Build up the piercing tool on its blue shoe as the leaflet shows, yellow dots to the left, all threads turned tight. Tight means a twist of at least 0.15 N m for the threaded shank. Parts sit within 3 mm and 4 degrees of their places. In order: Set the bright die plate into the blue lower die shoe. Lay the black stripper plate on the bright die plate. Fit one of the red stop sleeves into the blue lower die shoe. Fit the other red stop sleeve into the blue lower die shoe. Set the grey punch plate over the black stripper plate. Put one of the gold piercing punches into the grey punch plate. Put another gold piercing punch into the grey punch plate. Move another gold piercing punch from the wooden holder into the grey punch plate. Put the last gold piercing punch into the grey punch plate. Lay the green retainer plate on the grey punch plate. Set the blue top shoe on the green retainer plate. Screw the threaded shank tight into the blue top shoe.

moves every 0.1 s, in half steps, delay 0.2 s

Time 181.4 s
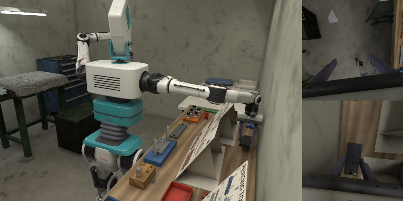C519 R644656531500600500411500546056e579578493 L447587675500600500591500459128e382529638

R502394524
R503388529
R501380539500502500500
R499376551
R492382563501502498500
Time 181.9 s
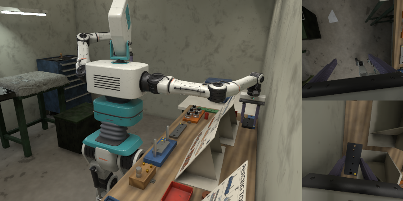C519 R645627536500600500412500548056e582573499 L447587675500600500591500459128e382529638

R484394573501502498500
R474416573500502500500e508458550
R461440573e504464536
R447462570e499478515
R434478572500500500500e498488506
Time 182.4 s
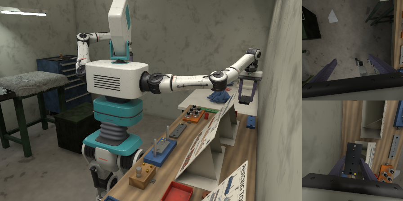C519 R640600554500600500413500550056e585563513 L447587675500600500591500459128e382529638

R415492572e500498500
R400504572e498502495
R391510567
R386510563
R383510560501498503500
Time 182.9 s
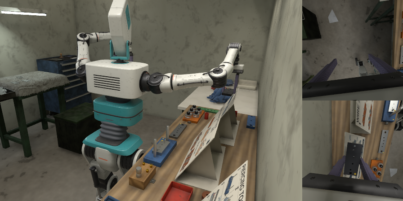C519 R617599574501600500413501550056e585562513 L447587675500600500591500459128e383529638

R380512557
R380514557502498501500
R382516556502496501500
R382516556e501474545
R384518558e499468557
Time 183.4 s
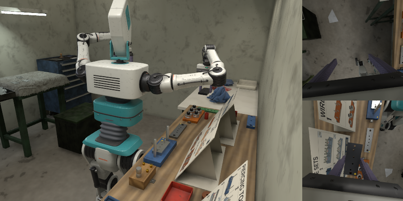C519 R585603589501600500413501549056e586560519 L447587675500600500591500459128e383529638

R385522559499498502500e496470571
R387528561e492474582
R390534565501498503500e487480589
R394540566e479480594
R402546565
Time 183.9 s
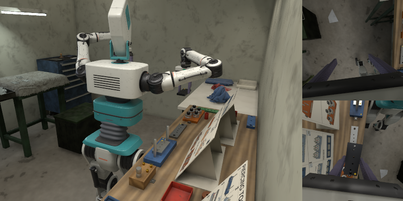C519 R553611605501600499412501547056e584552540 L447587675500600500591500459128e382529638

R415552561
R433552550
R455548537
R476540521
R490530511
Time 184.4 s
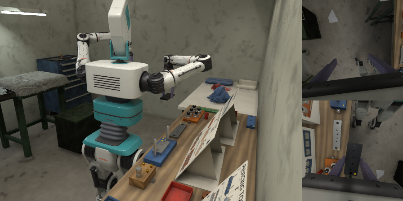C519 R529627620501600499412501547056e576553562 L447587675500600500591500459128e382529638

R496514505
hold
hold
hold
hold
B502500500
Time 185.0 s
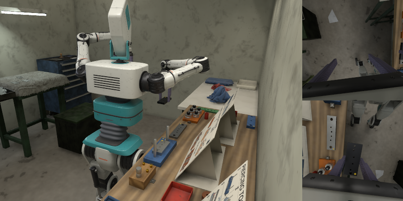C519 R528631621500600500412500547056e576555564 L447587675500600500591500459128e382529638

B510500501
B522500502
B533500502
B543500503
B551500504
B557500504
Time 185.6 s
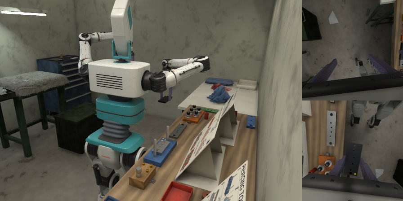C519 R532631632500600500411500546056e581555578 L451587685500600500591500459128e387529650

B562500504
B564501504
B563501505
B561500505
B557500504
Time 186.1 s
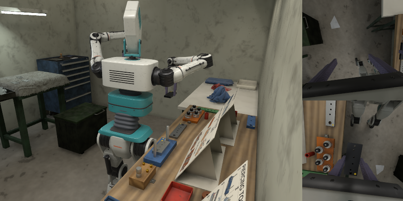C519 R544632664500600500411500545056e594555611 L462587716500600500592500461128e399529680

B551500503
B543500503
B534500503
B523500502
B512500501
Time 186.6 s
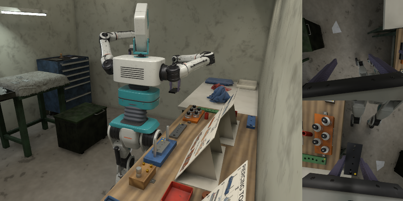C519 R554632692500600500410500543056e604555638 L471587743500600499592500462128e409529704

B503500499
B499500495
B499500489
B499500483
B499500478
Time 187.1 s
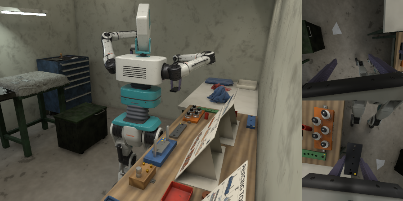C519 R556631695500600500410500544056e606555638 L474587746500600500592500461128e411529708

L501500498 B499500473
B499500468
R501496498 B499500463
B498500458
B498500453
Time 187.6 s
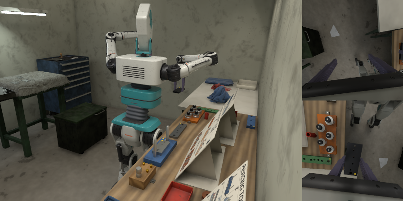C519 R564631686500600500415500553056e608555623 L488587746500600500588500452128e422529714

L501498498 B498500448
B497501444
B497501440
R499494497 B497500437
B497500433
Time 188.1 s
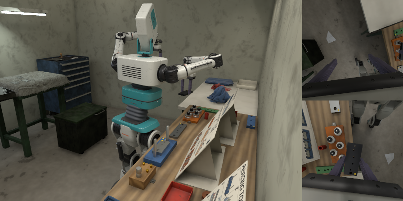C519 R578632664500600500429500571056e606555595 L516587740500600500575500434128e444529723

B496500430
L500500500 B496500427
B496500424
B496500422
B496500420
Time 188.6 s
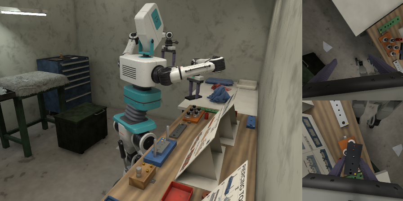C519 R586631637500600500449500586056e596555559 L546587725500600500556500417128e475529727

B496501419
B496501418
B496500417
B496500417
B496500417
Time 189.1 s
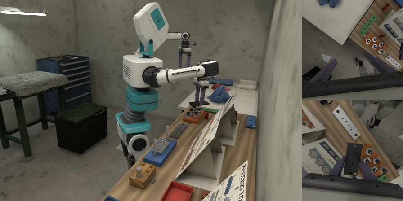C519 R588631601500600500478500598056e572555524 L577587698500600500528500404128e510529721

B496500417
B496501417
B496501418
B496500420
B496500422
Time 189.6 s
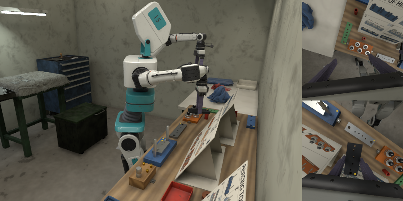C519 R576631562500600500513500599056e538555498 L599587657500600500492500400128e542529704

B496500424
B496500427
B496500430
B497500432
B497501436
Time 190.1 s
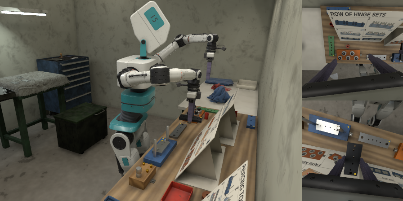C519 R558631537500600500539500592056e501555484 L605587622500600500466500406128e564529681

B497501440
B497500444
B498500448
B498500452
R502496501 B498500457
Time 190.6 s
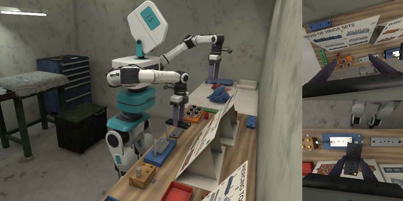C519 R537631520500600500560500580056e471555481 L603587591500600500445500416128e577529659

B498500462
B498500467
L499500502 B498500472
B499500477
L501498503 B499500483
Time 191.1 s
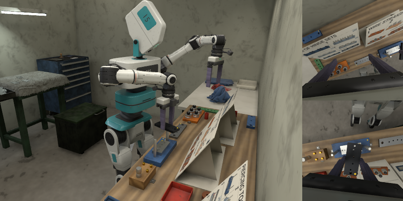C519 R521632511500600500572500570056e452555483 L598587571500600500432500426128e582529644

R502494501 L503500503 B500500489
R501494503 B500500494
L499500502
hold
hold
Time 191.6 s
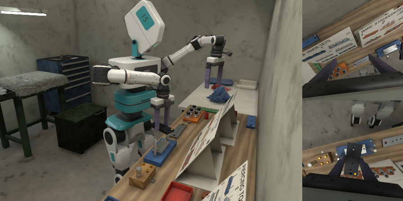C519 R517631509500600500574500567056e447555484 L596587566500600500430500429128e583529640

hold
R499496502500490500500 L509500512498500499460
R501498503500476500500 L523502525497502497460
R501498504500456500500 L541508545494504494460
R500500506500440500500 L559512561492504493460
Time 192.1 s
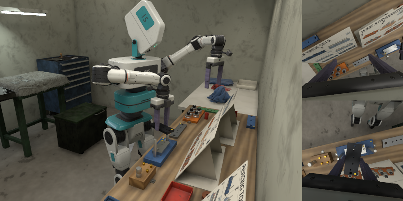C519 R518632510500600500568500573056e447555484 L598588569501600499429500429126e584530643

R501502509500430500500 L575514580490504492460e511532589
R502500507500422500500 L587514590489504490460e505538598
R502500507500420500500 L592512594490504488471e502548594
R501502509500420500500 L591512596490504488500
R501502509500420500500 L592512594489504490500
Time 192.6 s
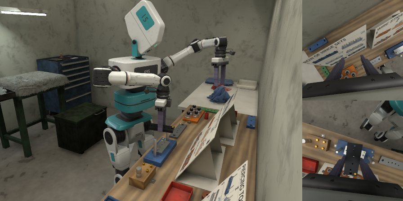C519 R518633511500600500514500599056e448558484 L617591588509599489427499432046e586540668

R502500507500420500500e506506500 L593510595491504490500
R502502507500420500500 L593510597491504488500
R502502507500422500500 L593510597490504488500
R502500507500426500500e504504499 L593510595489504490500
R502500507500434500500 L593514595489504490500
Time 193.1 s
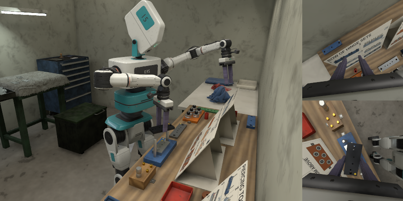C519 R518635513500600500440500580056e450561483 L642594615518596478424499436046e584557685

R501500504500452500500 L590518594489506490500
R499498502500470500500 L583522589488506487500
R499496502500486500500 L567524575490504488500
R499496502 L549528558491504490500
L531538537492504493500
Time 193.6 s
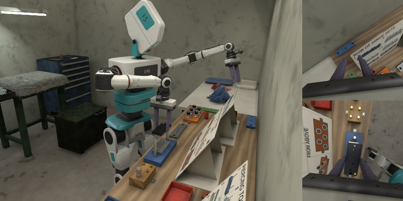C519 R518636514500600500410500544056e450562483 L665599642525591466420499440046e582564690

R500496500500500500500 L520554522496504494500
L512582513497502497500
L507608511497500497500
L504624508
L502628505498502499500
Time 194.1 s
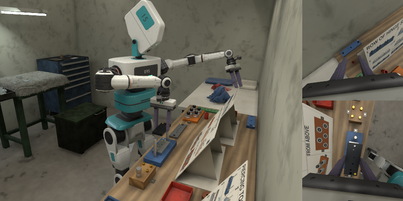C519 R518636514500600500410500543056e450562483 L672616650528587460418500443046e580571694

L501618503
L502600501
L500570500
L500542500
L500520500e500508500
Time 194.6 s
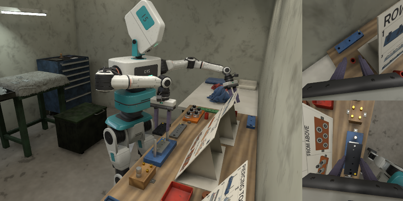C519 R518636514500600500410500543056e450562483 L672648651528587459417500444046e581574692

Re499492502
hold
hold
R500502500 L501512503
R503512499 L504526501
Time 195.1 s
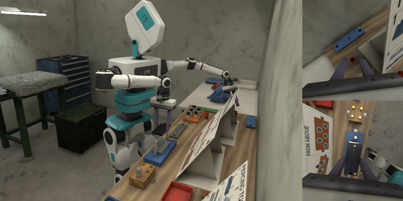C519 R518636514500600500410500543056e450561483 L672652651528587459417500444046e582574692

R503526499 L503544503
R500540500 L502554501
R498554499e501512496 L501546503e508516488
R500560500e509528499 L500530500501500498500
R500552500e509534499 L499516502
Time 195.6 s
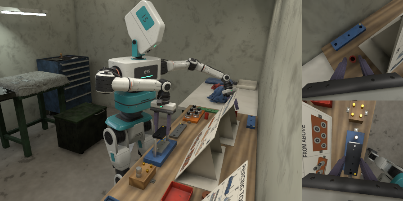C519 R519646514500600500410500543056e451565483 L673663651528587459417500444046e585576687

R499540502e508522501
R500530500
R500524500498500499500 L499500502
R499518502
R499514502
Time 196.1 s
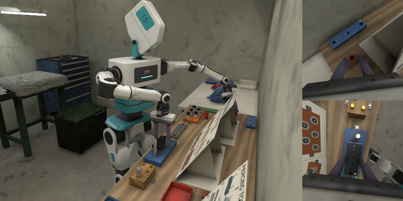C519 R519658514500600500410500544056e453572483 L673665651528587459417500444046e585577687

R500504500
hold
hold
R499500502500500500512 L500500500500500500460
L500500500500500500460
L500500500500500500460
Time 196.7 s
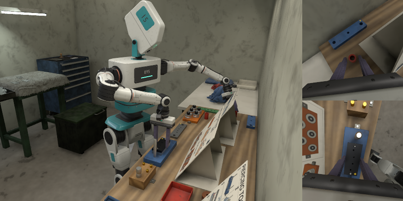C519 R519661514500600499410500543056e454573483 L673665651528587459417500444046e585577687

hold
L500500500500500500460
hold
hold
hold
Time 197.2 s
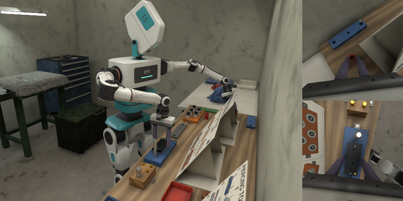C519 R519661514500600499410500543068e454573483 L673665651528587459417500444029e585577687

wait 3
R501482498 L500482500
R499460497 L501462498
R491436490 L499432497
R480422480 L496406499
R461422461 L492384499498498499500
R442432443 L486372497
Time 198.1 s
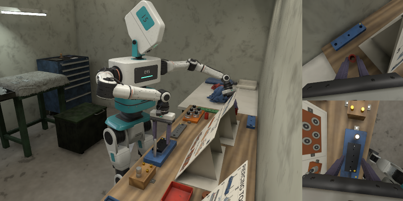C519 R517648512500600499410500543068e449567482 L673651651528587459417501444029e581575692

R425448424e402482501 L479366494499496502500
R415462412e395494507 L470370489499494502500
R408478406e395506514 L459380485500492500500
R407486403e402510520 L447396481500492500500
R407492403 L436428477497492501500
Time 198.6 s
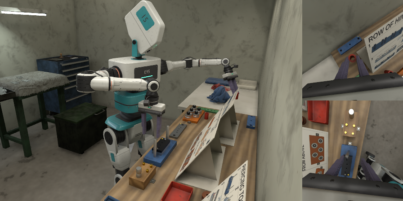C519 R499635493501600500410501543068e421564483 L667619649530587460420500440029e576575699

R408494406 L429458468497494501500
R415494412 L414480456499496502500
R426494422 L399490445e474524520
R446496444 L391498431499504502500e480522514
R464496464 L390502422499510502500
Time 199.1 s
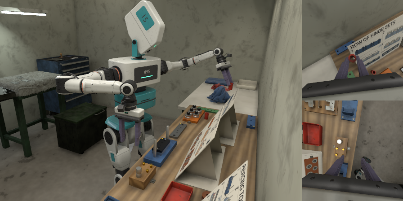C519 R473632465501600500410500543068e401569489 L644604639534586463425501434029e568580705

R483498481 L390508416499514504500
L393512408499518504500
R501502498 L396514403499524502500
L398514400499528502500
L398516398499528504500
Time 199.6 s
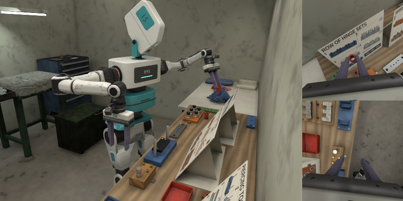C519 R468632460500600500410500543068e399569490 L616606615529586459417502444029e568579705

L401518397499530502500
L404518395499532502500
L406518394499532502500
L407520392499532502500e556450414
L407520392499532502500
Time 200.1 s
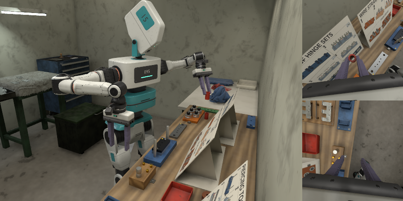C519 R468632460500600499410500543068e399569490 L590611586517587453405501469029e582570691

L408516395499530502500
L408518395499530504500
L409518393499530502500e528466368
L408518395499530502500e514468365
L405518396499528502500e504478365
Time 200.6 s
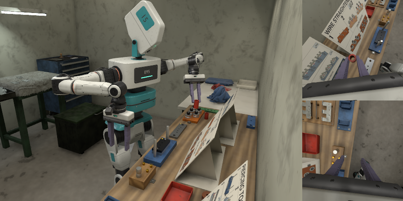C519 R468632460500600499410500543068e399569490 L569615559504587451400501494029e595557659

L405516396497526501500e491488365
L405514398497526501500e480496367
L405514398499524502500e469502372
L404514400499522502500e459508377
L402514401499522502500e450512384
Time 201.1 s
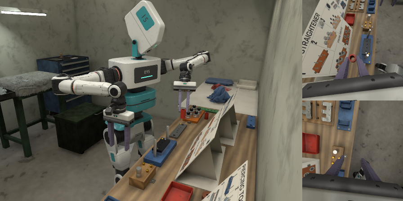C519 R468632460500600499410500543068e399569490 L544619531491587451402501519029e592554621

L401514403497522501500e438514389
L402518405497520501500e431520397
L411520415497518501500e432524412
L425522431497514501500
L449524454497510501500
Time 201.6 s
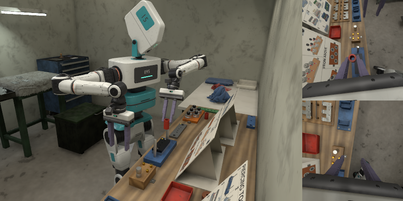C519 R468632460500600499410500543068e399569490 L519624503482587454407500538029e575558592

L471522475
L487514489499502502500
hold
L498500499
hold
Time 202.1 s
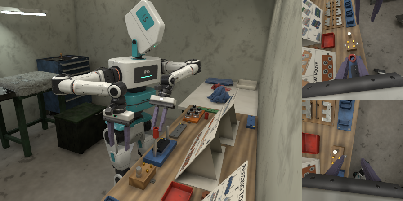C519 R468632460500600500410500543068e399569490 L510628494479587455410500543029e569562585

L500502500
L499508502
L499516502
L499522502
L497530501
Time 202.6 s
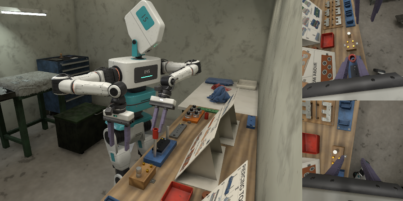C519 R468632460500600500410500543068e399569490 L509631494478587455410500543029e569563584

L498544499
L500558500e498526495
L500568500e496526494
L500572500
L500566500
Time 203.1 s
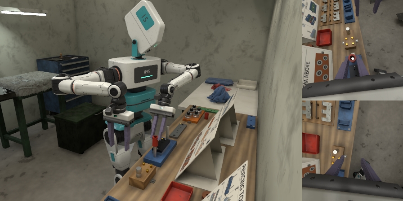C519 R468632460500600500410500543068e399569490 L509644494478587455410500543029e568570583

L500554500
L500538500
L502522501
L502510501
hold
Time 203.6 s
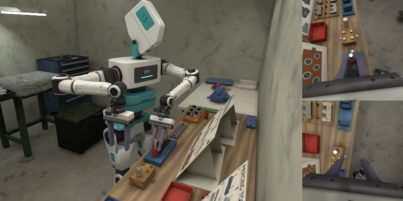C519 R468632460500600500410500543068e399569490 L509657494478587455410500543029e567578582

hold
L500504500503500499511
hold
L500504500500500500500
hold
hold
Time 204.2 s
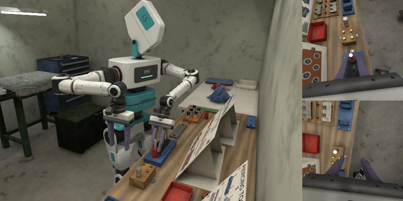C519 R468632460500600500410500543068e399569490 L509658494478587455410500543040e567578582

hold
R511502504500500500460 L500488500
R526504509500500500460 L502470501
R548510519500500500460e513498492 L504448506e509464505
R569518527e550488478 L510434514503496499506
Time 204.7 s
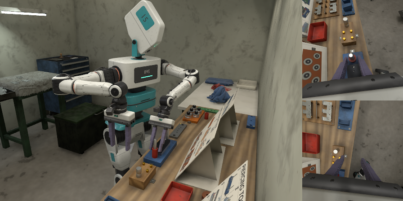C519 R471632461500600500410500543068e401569489 L509655494478587455410500543040e568576583

R586532533502500501465 L525432532505492498500
R591546537 L539440550505490498500
R574556531 L557454573507484498500
R550558520 L571466593510480497500
R524548509 L579480605512478496500e558460580
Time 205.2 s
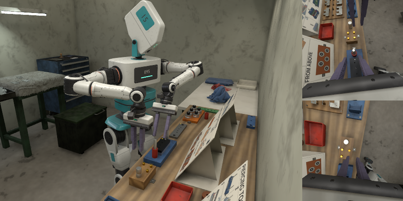C519 R492643470499600500410499543025e419568483 L518638506484589456406500535046e576563591

R508534503 L581492607512478496500e553466585
R502516501 L582500610513478498500e549478590
L582502610513478498500e543484594
L584504611513476498500e538490601
L584504611515476499500e531494604
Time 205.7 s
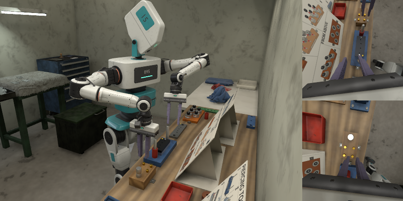C519 R495650471500600500410500544025e422570482 L539635536495593463401500515046e590555617

R500500500 L582502610515476499500
L582502610515478499500
L584504611515478499500
L584504611513476500500e497518622
L582504610515476501500e488518623
